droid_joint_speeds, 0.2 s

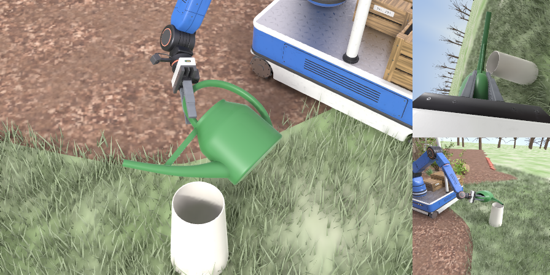R joints -82 56 89 111 58 112, 189 917 428, -71 66 -27, 33 -3 -94, 26. Camera -523 1774 1618, 40 -52 -76, -80 -61 0

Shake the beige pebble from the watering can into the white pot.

[-0.21, 0.28, -0.42, 0.42, 0.18, 0.27, 1.00]
